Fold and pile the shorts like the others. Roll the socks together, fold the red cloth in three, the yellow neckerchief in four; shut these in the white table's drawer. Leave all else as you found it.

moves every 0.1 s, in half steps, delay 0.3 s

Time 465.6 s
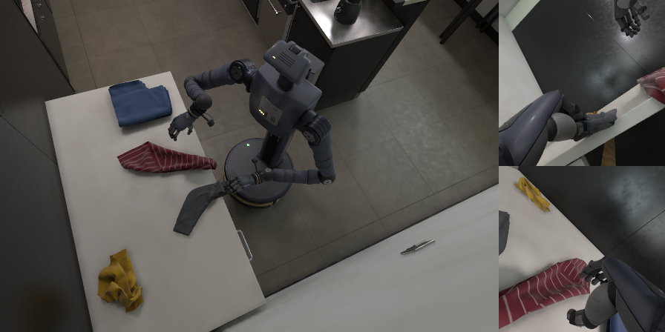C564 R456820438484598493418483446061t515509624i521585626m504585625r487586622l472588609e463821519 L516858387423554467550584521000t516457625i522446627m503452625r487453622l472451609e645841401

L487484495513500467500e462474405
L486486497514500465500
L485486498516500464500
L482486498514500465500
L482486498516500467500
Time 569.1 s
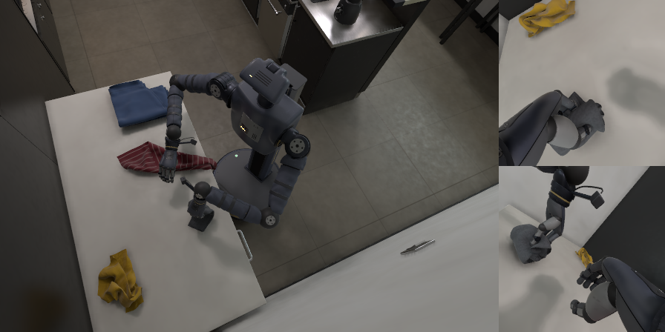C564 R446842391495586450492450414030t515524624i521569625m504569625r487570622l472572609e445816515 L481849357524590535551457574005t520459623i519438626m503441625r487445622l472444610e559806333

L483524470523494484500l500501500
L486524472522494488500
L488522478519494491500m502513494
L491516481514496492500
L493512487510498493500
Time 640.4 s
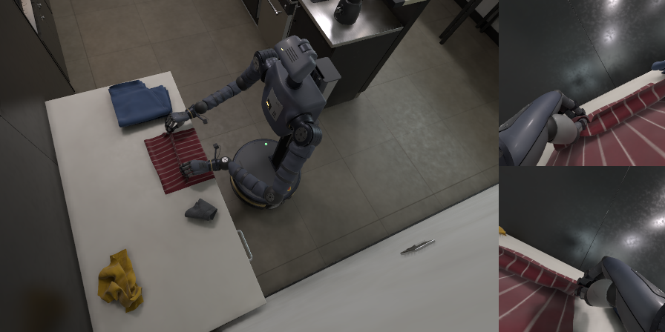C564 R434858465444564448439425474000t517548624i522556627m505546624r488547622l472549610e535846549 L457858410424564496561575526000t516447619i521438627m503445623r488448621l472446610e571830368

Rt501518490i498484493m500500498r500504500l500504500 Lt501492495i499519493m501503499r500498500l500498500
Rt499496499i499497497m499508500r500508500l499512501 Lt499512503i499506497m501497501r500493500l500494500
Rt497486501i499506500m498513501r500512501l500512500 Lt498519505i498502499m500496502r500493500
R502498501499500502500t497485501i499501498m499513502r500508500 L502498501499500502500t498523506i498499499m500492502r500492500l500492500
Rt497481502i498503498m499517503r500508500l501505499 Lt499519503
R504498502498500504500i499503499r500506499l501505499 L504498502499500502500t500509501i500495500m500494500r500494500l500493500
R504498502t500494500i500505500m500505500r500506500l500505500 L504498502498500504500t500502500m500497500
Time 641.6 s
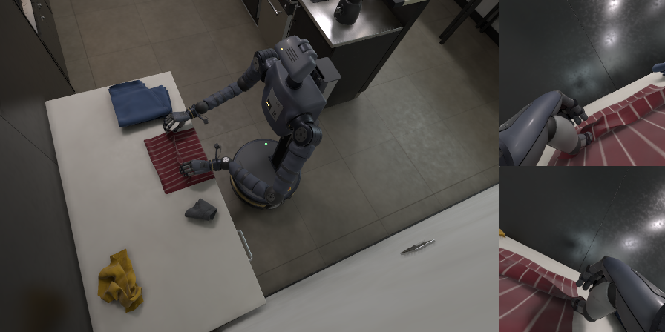C564 R435857466442562447441423475024t515527624i521565625m504566625r488566622l472568609e539848548 L459857410421561495559577525023t515472625i521434626m504434625r488434621l472431610e573831368

R553486523494500515500 L553484523494500515500e529508499
R550486521494500515500t500496500i500503500m500504500r500504500l500504500 L549488523494500515500t500504500i500496500m500497500r500496500l500497500e526510500
R548488520494500515500 L548488520494500515500m500498500e525510502
R548488520494500515500t500496500i500504500m500504500r500503500l500504500 L548488520495500513500t500504500i500497500m500497500r500496500l500496500e525508502
R548486520493500512500i500503500 L548486520495500513500m500497500e523506501
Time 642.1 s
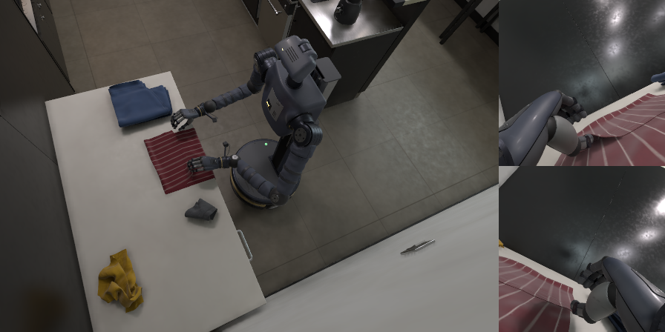C564 R446853471435552445450416478032t515523624i521570625m504570625r487571622l472573609e553849547 L470853415415552492550584521032t515476625i521429626m504429625r488429621l472427610e579833367

R544488519495500513500t500497500i500503500m500503500r500503500l500503500 L544488519495500513500t500504500i500497500m500497500r500497500l500497500
R537490516495500511500e547496485 L537492516495500511500
R528492512497500507500t500498500i500502500r500502500e536496487 L529492514496500509500i500498500m500498500l500498500
R520494509498500506500 L522494509498500506500r500499500
R513496505 L513496505498500504500
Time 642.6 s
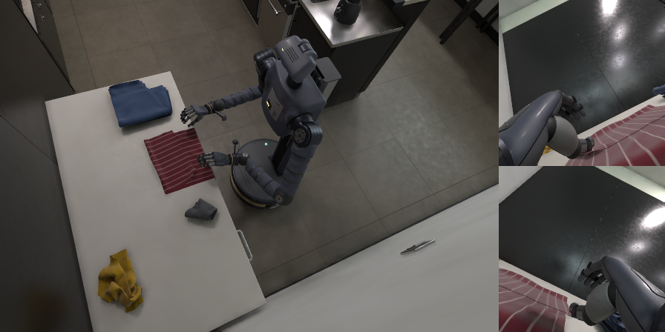C564 R458849476429541442461409483042t515519624i521575625m504575625r487575622l472578609e570849545 L482849420409541489539591517041t515481625i521425626m504425625r487424621l472422610e585835368

R506498502
hold
hold
L496500498502498494500m500501500r500501500l500501500
L495502496504496486500t501498500i500501500r500502500l500502500
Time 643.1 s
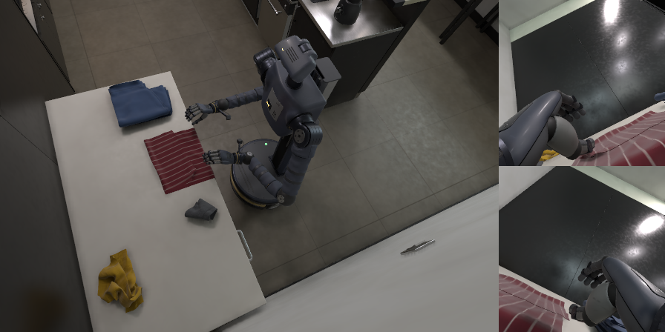C564 R463848478428537441466407485045t515517624i521577625m504576625r487577622l472579609e576848543 L487848422407536489534593515045t515483625i521423626m504423625r487423621l472420610e587836368

L492502492507496479500t500499500m500502500
L488504488506496474500t500499500m500501500r500503500l500502500
L479506487508494471500t501492499i500504500m500502500r500502500l500502500
L476508485508492471500t500496500m500503500r500503500
L474512485506494474500t501489498i500506499m500504499l500502500e477492497
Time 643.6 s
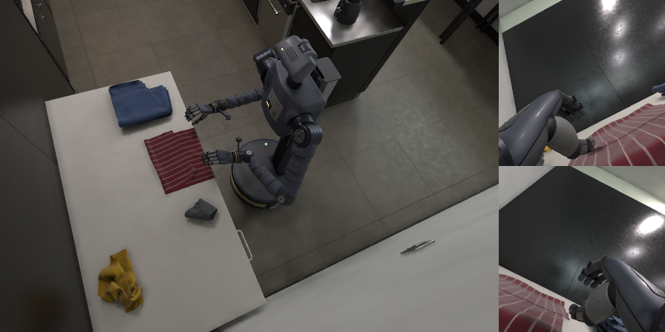C564 R463848478428537441465407485045t515517624i521577625m504576625r487577622l472579609e576848543 L486849421412547488544588519042t515482625i521424626m504425625r487424621l472422610e588836368

L472514484506496481500t499500500i500502500m500503500r500503500
L470518483t500495499i500504499l500503500
L469520485502500496500t499503501i500501500m500502500
L471522486t500496500i500502500r500501500l500502500
L473518486t500503501i500498501m501500500l500502500
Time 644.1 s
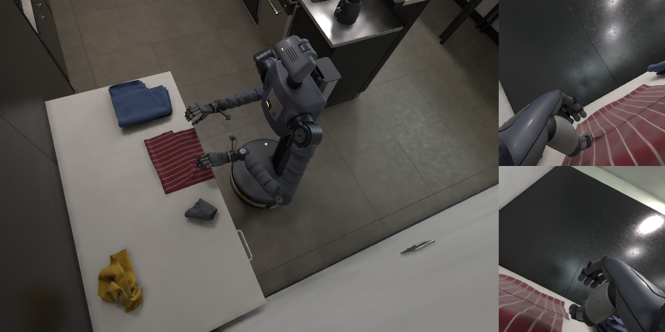C564 R463848478428537441465407485045t515517624i521577625m504576625r487577622l472579609e576848543 L479853417425565487561575526030t515474624i521430625m504429625r488429621l472425610e583834368

L479514489t500502500i500500501m500501500
L485510494
L489506495t500501500i500501500
L489502495r500501500
L485500494
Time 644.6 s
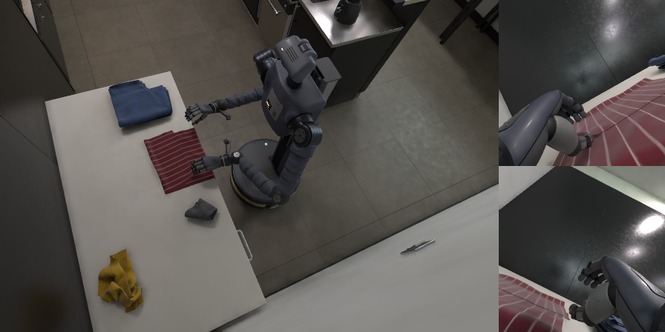C564 R463848478428537441465407485045t515517624i521577625m504576625r487577622l472579609e576848543 L473857414426566488562574526030t515475624i521430626m504430625r488430621l472428610e580834368

L482500492i500502499r500502500l500502500e486494498
L478500491t500499500i500500499r500501500l500501500e483494499
L476500490i500501500r500502500l500502500e485494500
L478500491t500495499i500503500m500501500r500505500l500505500e487496501
L480498491t500498500i500502500m500503500r500501500l500501500
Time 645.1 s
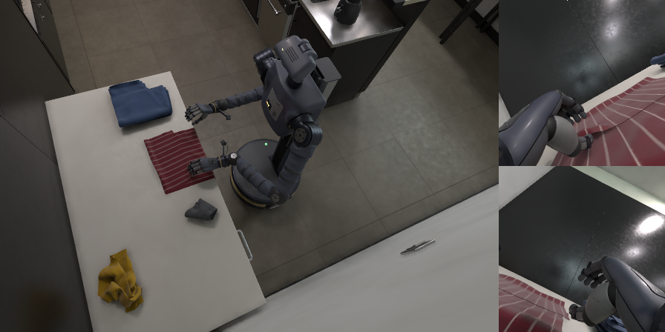C564 R463848478428537441465407485045t515517624i521577625m504576625r487577622l472579609e576848543 L469858412426566488561574526029t515476624i521432625m504431625r488431621l472429610e578834369

L482492490t501491498i500503499r500503500l500504500
L485484489t500499500i500501500r500500501l500500499
L489478489t500495499i500503500r500504500l500504500
L495474491t501487497i500508499m500504499
L497476492t500499500i500501500m500501500r500503500l500503500
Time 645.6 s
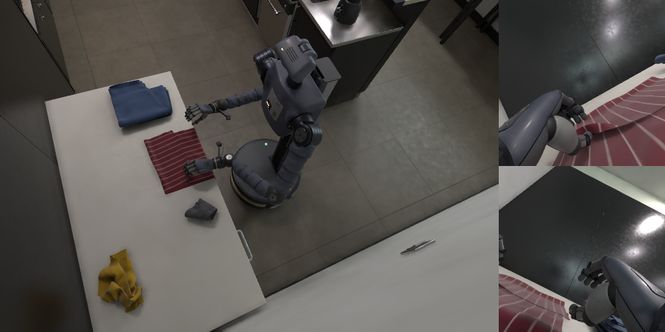C564 R463848478428537441465407485045t515517624i521577625m504576625r487577622l472579609e576848543 L463857409426566488561574526020t515470623i521435625m504434625r488435621l472433610e574832369

L499482491t501491498i500504499m500504499r500503500l500503500
L500486494t499505502i500498501m500499501
L502490496t500497500i500503500m500501500r500502500l500502500
Lt499508502i500497501m500500501r500496500l500496500
Lr500496500
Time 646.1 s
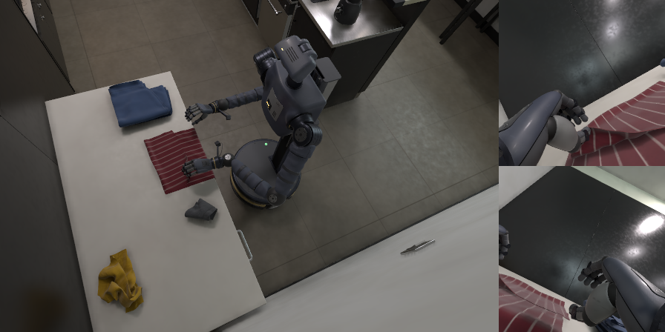C564 R463848478428537441465407485045t515517624i521577625m504576625r487577622l472579609e576848543 L462851407426566487562574526008t516462622i521440624m504437624r488439622l472437609e574830367

hold
hold
hold
hold
Lt500501500i500499500m500499500
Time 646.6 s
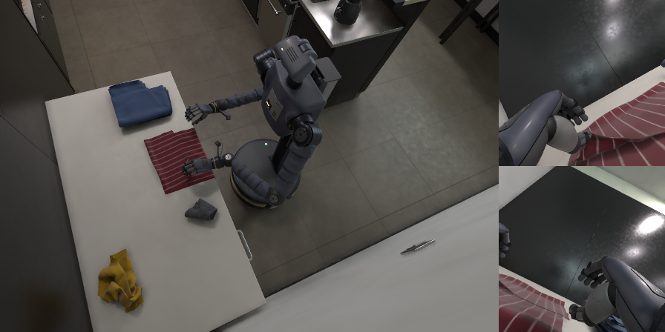C564 R463848478428537441465407485045t515517624i521577625m504576625r487577622l472579609e576848543 L462850407426566488562574526017t515469624i521437625m504437625r488436622l472434609e574830366

L500500500500500496500
L499500497501498492500t500502500i500498500r500499500l501499500
L497502497503498488500m500499500
L497504497505498483500t500502500i500498500m500498500r500497500l500498500e486486492
L496504494507498477500r500498500
L496506494508498475500
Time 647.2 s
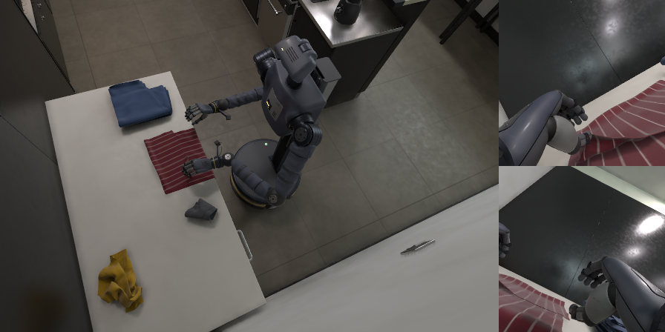C564 R463848478428537441465407485045t515517624i521577625m504576625r487577622l472579609e576848543 L462851406429569487564572527020t515471624i521436625m504436626r488436622l473433609e574830366

L498508495507496473500
L499510497507496473500
L499512497507498473500
L497512497507498473500t500499500i500501500m500501500r500503500l500503500e474478494
L499512497506498476500r500501500l500501500
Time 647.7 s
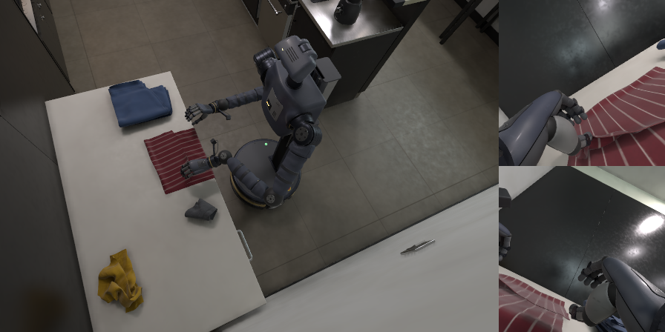C564 R463848478428537441465407485045t515517624i521577625m504576625r487577622l472579609e576848543 L462853405445583491577554533023t515472624i521434625m504434626r488434622l472432609e569826364

L499510497504500480500
L501508498504500484500r500499500l500499500
L501504498503498488500t500498500i500502500m500502500r500501500l500501500
Lt501494499i500503499m500502499r500506500l500506500
L502502501t500498500i500503500m500504500r500504500l500504500
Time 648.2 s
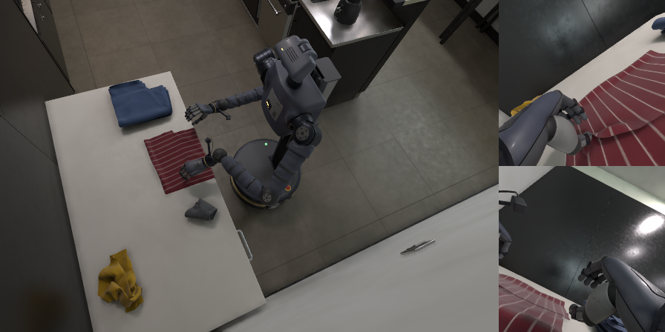C564 R463848478428537441465407485045t515517624i521577625m504576625r487577622l472579609e576848543 L462857405466594496587534537021t515471624i521435625m504435626r488435622l472433610e563821364

Lt501494499i500503499m500502499r500505500l500505500
R502500501499500502500 L504502502t501484494i500509497m500505498r500503500
Lt500498501i500503500m500503500r500501500l500501500
R500500500 L504502502t500499500i500501500m500501500r500502500l500502500
Lt501490496i500505498m500504499r500503500l500503500
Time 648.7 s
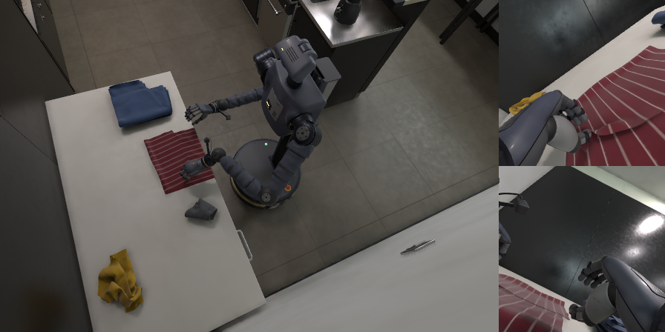C564 R463848478428537441466407485045t515517624i521577625m504576625r487577622l472579609e576848543 L463857405468595496587531538012t516466623i521439625m504439625r488440622l472438610e562821364

L504500502t499500501i500501501m500504500r500506500l500506500
L504500502i500499502m500503501r500506500l500506500
Li500500502m500502502r500506500l501506500
Lt500500502i500504501m500504501r500506500l501506500
Lt500497501i500505500m500505500r500505499
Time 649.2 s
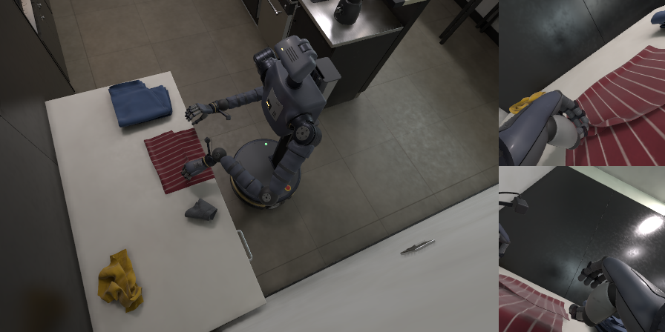C564 R463848478427536441466407485045t515517624i521577625m504576625r487577622l472579609e576848543 L463858405468595496587531538000t515458622i521444624m504444624r487445622l472444610e563821364

Lt500496500i500507499m500506499
Lt500494500i500507499m500506500
Lt500494500m500504500
hold
Lt502478492i499512495m501506497
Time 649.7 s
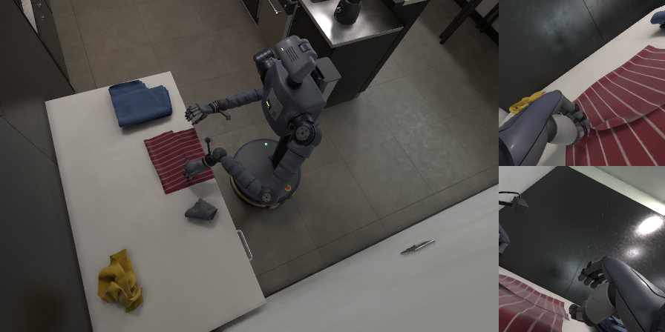C564 R463848478427536441466407485045t515517624i521577625m504576625r487577622l472579609e576848543 L464858405468595496587531538000t515459625i521448626m504450625r487453621l473450610e563821364

Lt505461481i497520490m501511494
Lt507452471i496525486m502514492
hold
Lt507456473
hold
